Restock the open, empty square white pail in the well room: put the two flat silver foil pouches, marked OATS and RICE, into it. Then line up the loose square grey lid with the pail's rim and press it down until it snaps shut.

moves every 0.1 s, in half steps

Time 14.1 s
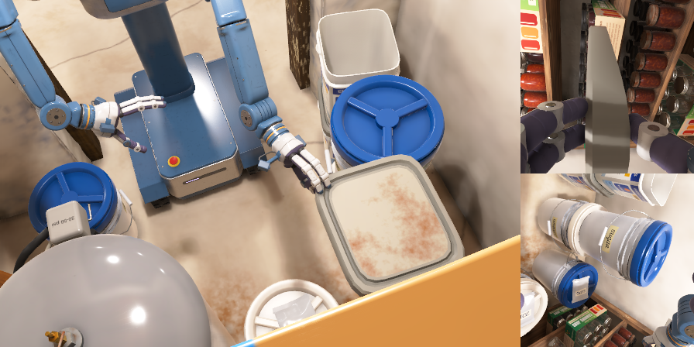C562 R403776432578560519548424544126t500425646i512574647m488574647e338671467 L507769380558516421487599511025t500520645i512478647m488478647e454703488

R499538504e515566480 L500534506e508584490
R499538504e515568480 L499536508e508584490
R499540502e514568477 L498540506e508586490
R499538502e513568479 L498538506e508586490
R499542504e513570479 L498540506e508588490
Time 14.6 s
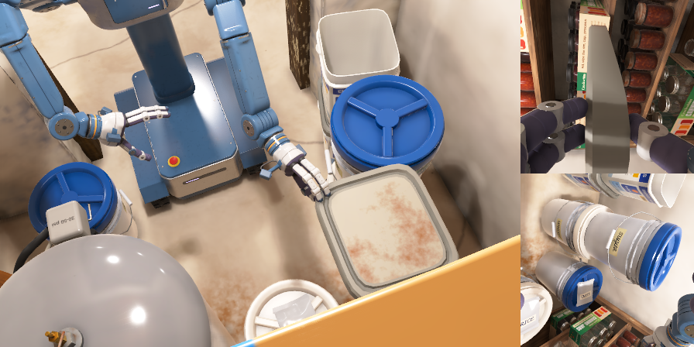C562 R403786432578560519548424544126t500425646i512574647m488574647e338682467 L507779380558516420487599511025t500520645i512478647m488478647e454714488

R499540504e513568481 L498536506e508586490
R499544504e514572477 L498542506e508590490
R499540502e513568479 L498540506e508586490
R499542504e513568479 L498542506e508586490
R499540504e513566479 L499536504e508584490
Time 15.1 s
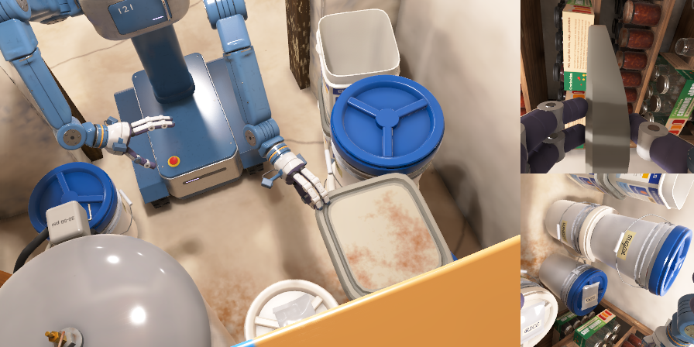C562 R403798432578560519548424544126t500425646i512574647m488574647e338694467 L507791380558516420487599511025t500520645i512478647m488478647e454725488

R499540504e513568479 L500536506e508584490
R499538504e513568481 L500536506e508584490
R499542504e513568481 L498540506e508586490
R497540503e513568479 L498538506e508584490
R497540501e512566479 L498538506e508582490
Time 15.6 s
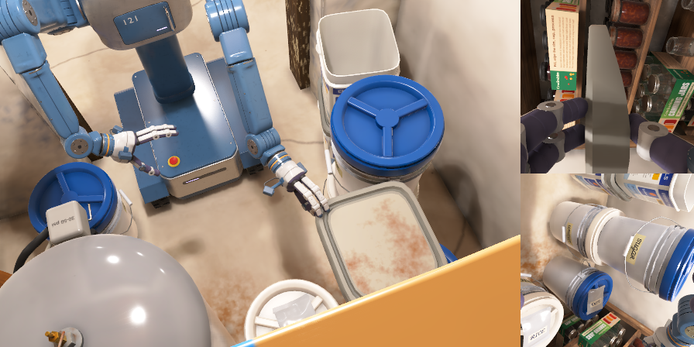C562 R403809432578560519548424544126t500425646i512574647m488574647e338705467 L507802380558516420487599510025t500520645i512478647m488478647e454736488

R499536502e513564481 L499536504e508582490
R499538504e513564481 L499536504e508582490
R499540504e513566479 L498540506e508584490
R499538504e513564481 L498536506e508580490
R499538502e513564481 L498536506e507578492
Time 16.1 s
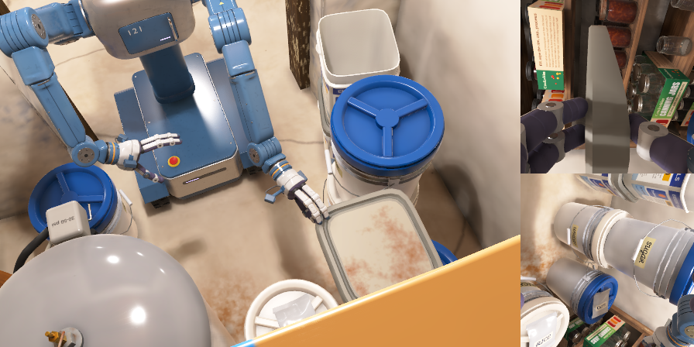C562 R403819432578560518548424544126t500425646i512574647m488574647e338715467 L507812380558516421487599511025t500520645i512478647m488478647e454747487

R499538504e513564481 L500534506t500472488i500529486m500528486e507578492
R499540504e513566481 L500538506e508580490
R499540504e513566481 L499538504e508582490
R499538502e513564481 L499538504e507580492
R499536502e510562482 L498534506e507578492
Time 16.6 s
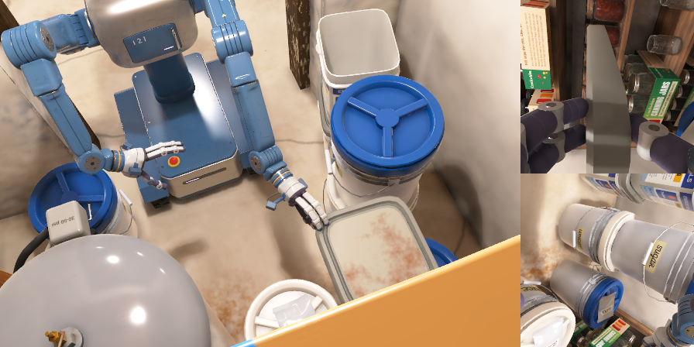C562 R403830432578560518548424544126t500425646i512574647m488574647e338726466 L507824380558516420487599511025t500521645i512478646m488479646e454758487

R499540504e511566480 L498538506e507580492
R499540504e511566480 L498538506e507582492
R499538502e510564482 L499536504e507578492
R499530502e509560486 L499530504e506574494
R499524504e508554488 L498522506e506566494
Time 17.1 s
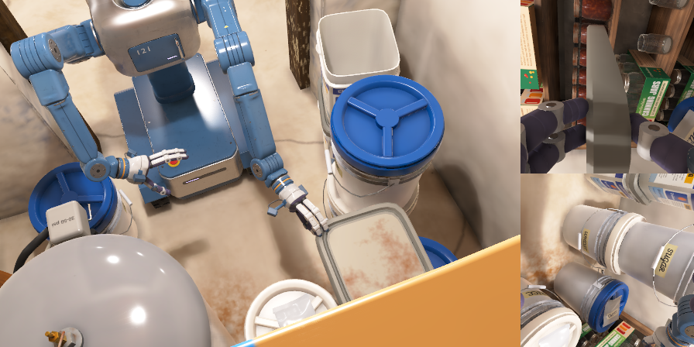C562 R403840432578560518548424544126t500425646i512574647m488574647e338737467 L507833380558516420487599511025t500521645i512478646m488479646e454768488

R499516504e510544484 L498514506e507558492
R499510504e511534480 L499506504e507548492
hold
hold
L500498506
hold
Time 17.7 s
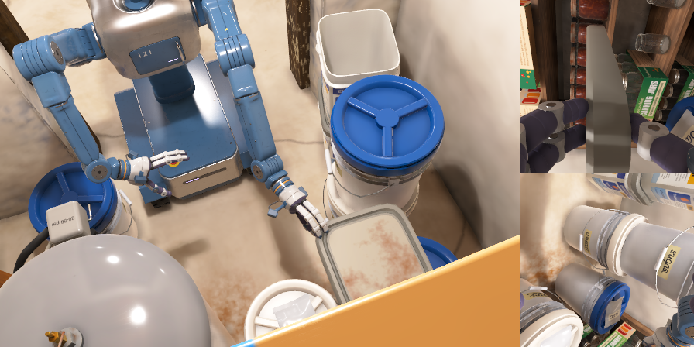C562 R403842432578560518548424544126t500425646i512574647m488574647e338740467 L507835380559516421487599510025t500521645i512478646m488479646e454771488

hold
hold
R497504501e511530480 L499502504e507544492
R497514501e511540480 L499512504e507554492
R499526502e510552482 L498526506e507566492
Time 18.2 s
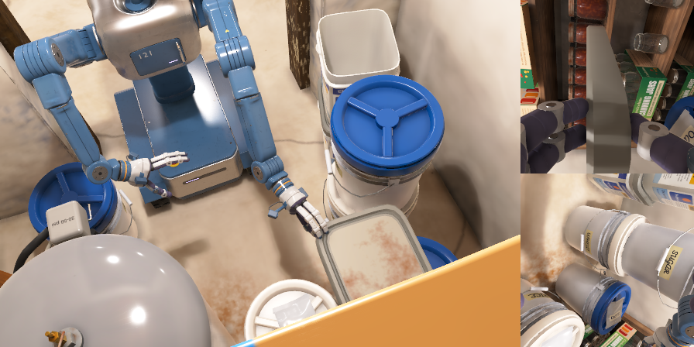C562 R403845432578560518548424544126t500425646i512574647m488574647e338741467 L508838380558516421487599511025t500521645i512478646m488479646e454773488

R499536502e512562483 L498536506e507574492
R499546502e513570479 L499546504e508584490
R499554504e515572475 L499550504e508590488
R499548502e514568477 L499544504e508582490
R499542504e511566480 L499540504e507578492
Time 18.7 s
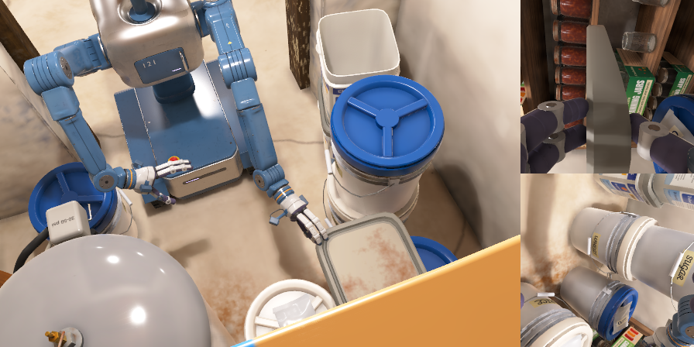C562 R403857432578560519548424544126t500425646i512574647m488574647e338753466 L507850380558516421487599511025t500521645i512478646m488479646e455785487

R499540504e510564482 L499538504e507578492
R499538502e510562482 L499536504e507576492
R499536502e510560484 L499534504e507574492
R499538502e510562482 L498536506e507574492
R499538504e510562482 L498538506e507576492
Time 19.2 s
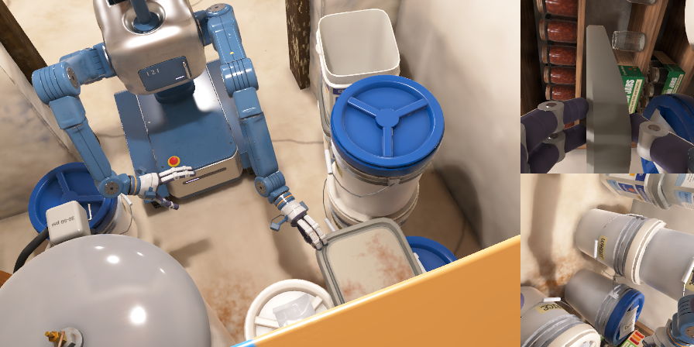C562 R403868432578560518548424544126t500425646i512574647m488574647e338763466 L507861380559516421487599510025t500521645i512478646m488479646e455795487

R499536502e510560484 L499536504e507574492
R499538502e510562484 L499536504e507574492
R499542502e510564482 L499538504e507576492
R499540502e510562482 L499540504e507576492
R499536502e510560484 L501536504e507572492
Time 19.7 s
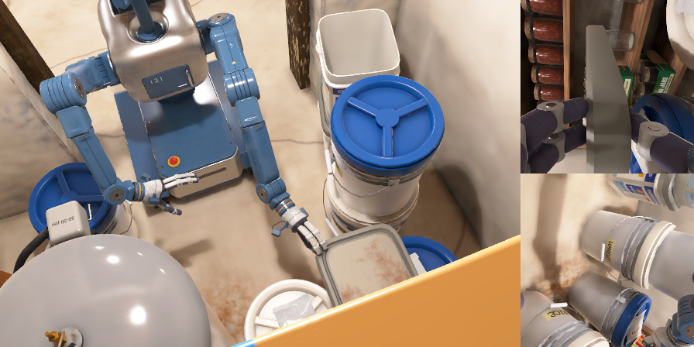C562 R403878432578560518548424544126t500425646i512574647m488574647e339774466 L507871380558516421487599511025t500521645i512478646m488479646e455806487

R499538504e510562484 L501536504e506574494
R499540502e510564484 L499538504e506574494
R499540502e510562484 L499538504e504574493
R499536502e509560486 L499534504e504572493
R499528504e508556490 L499526504e504566495
